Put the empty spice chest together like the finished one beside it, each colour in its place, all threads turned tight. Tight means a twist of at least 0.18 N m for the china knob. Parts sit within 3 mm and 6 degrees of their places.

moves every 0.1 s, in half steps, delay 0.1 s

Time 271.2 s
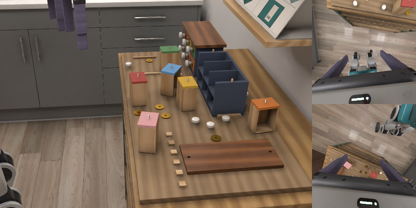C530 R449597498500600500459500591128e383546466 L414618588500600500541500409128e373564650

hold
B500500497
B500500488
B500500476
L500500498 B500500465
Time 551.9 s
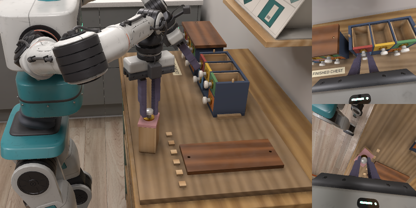C530 R498647486500600500591500542035e468574417 L540652577557582508514500401024e475592642

hold
hold
hold
R500500498500452500500e498502498
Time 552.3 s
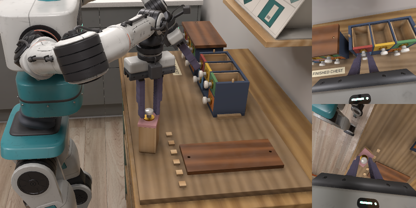C530 R498647486500600500591500542035e468573417 L540652577557582508514500401024e475592642

R500498498500402500500
R502498500500386500500
R502500500502386500500e502508498
R502500500502384500500
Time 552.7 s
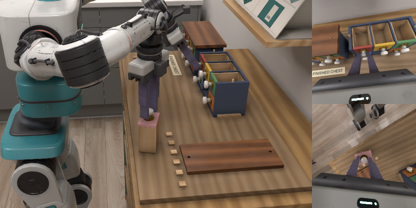C530 R498647486500600500533500594035e469575417 L540652577557582508514500401024e475592642

R500500500500384500500
R500502498500384500500e504510501
R502502498500384500500
R502500500500384500500
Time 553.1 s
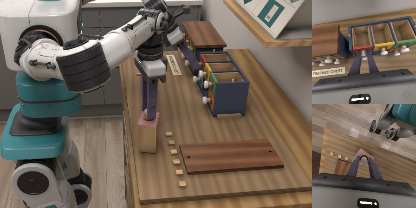C530 R498647486500600500448500585035e469578416 L540652577557582508514500401024e475593642

R500502500500384500500e502506498
R502502500500386500500
R502500500500386500500
R500500498500384500500e501508496
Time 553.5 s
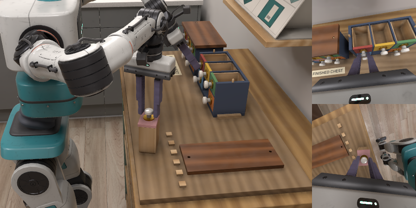C530 R498647486500600500401500514035e470580416 L540652577557582508514500401024e475593642

R500502498500384500500
R502502500502384500500
R502502500502384500500e500508498
R502500498500384498500
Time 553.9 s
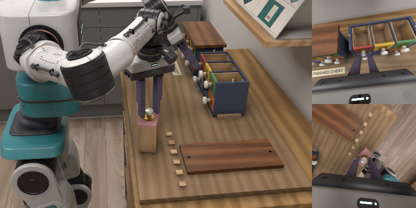C530 R498647486499600500426500433035e471582416 L540652577557582508514500401024e475592642

R500500500500384498500
R500502500500384500500e502504500
R500500498500386500500
R502500500500386500500
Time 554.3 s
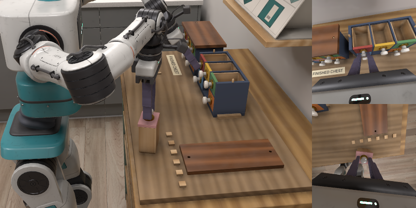C530 R498647486500600500505500400035e471583416 L540652577557582508514500401024e475592642

R502502500500392500465
R502500500500432500500e500500500
hold
hold
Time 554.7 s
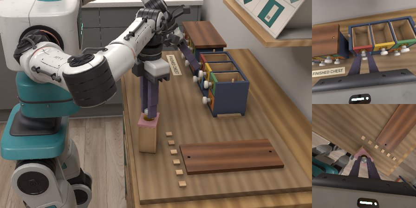C530 R498647486500600500554500416024e471584416 L540652577557582508514500401024e475593642

hold
hold
R500504500500524500500
R500506498500550500500
R500508498500558502500
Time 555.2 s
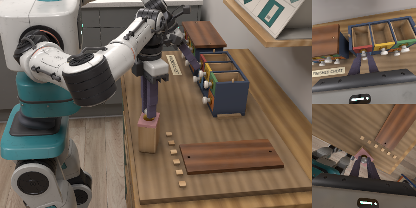C530 R498647486500600500537500407023e471584416 L540652577557582508514500401024e476593642

R500510498500558502500
R500510498500560500500e498496500
R500510498500560500500e496494499
R500510498500560502500e500500500
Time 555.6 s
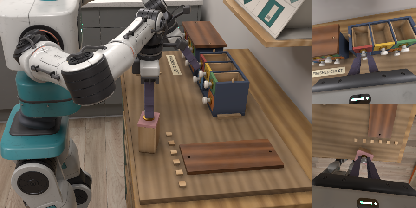C530 R498647486500600500494500400023e471583416 L540652577557582508514500401024e476593642

R500510498500560502500
R500510498500560500500
R500510498500560500500e498498500
R500510498500560502500e496494497
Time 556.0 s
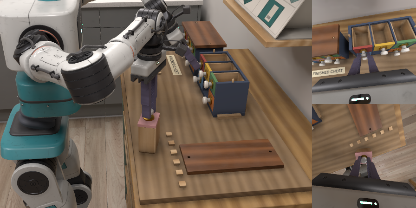C530 R498647486500600500451500413023e471583416 L540652577557582508514500401024e476593642

R500510498500560502500e498496500
R500510498500558500500e498498500
R500510498500558500500e498498500
R500510498500560500500
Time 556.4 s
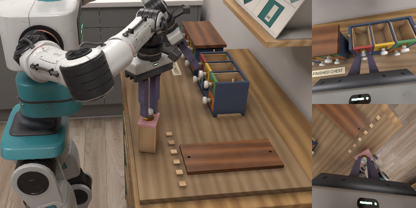C530 R498647486500600500418500442023e470581416 L540652577557582508514500401024e476593642

R500510498500560502500
R500510498500560502500
R500510498500560500500
R500510498500560500500
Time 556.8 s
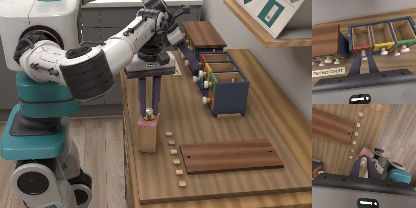C530 R498647486500600500401500484023e470581416 L540652577557582508514500401024e476593642

R500510498500560500500e498494500
R500510498500560500500e498492502
R500510498500560500500e498496500
R500510498500560502500e498496500
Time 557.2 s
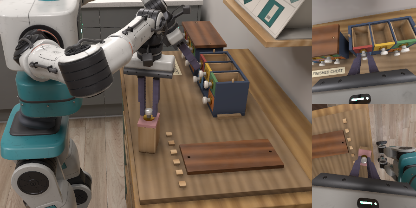C530 R498647486500600500404500529023e470580416 L540652577557582508514500401024e476592642

R500510498500558502500
R500510498500558500500
R500510498500560500500
R500510498500560502500
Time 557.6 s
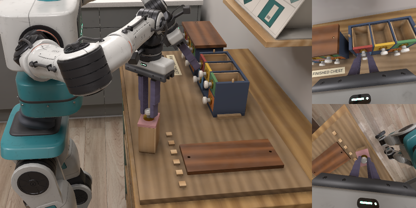C530 R498647486500600500426500567023e470579416 L540652577557582508514500401024e476593642

R500510498500560502500
R500510498500560500500
R500510498500560500500e498492502
R500510498500560502500
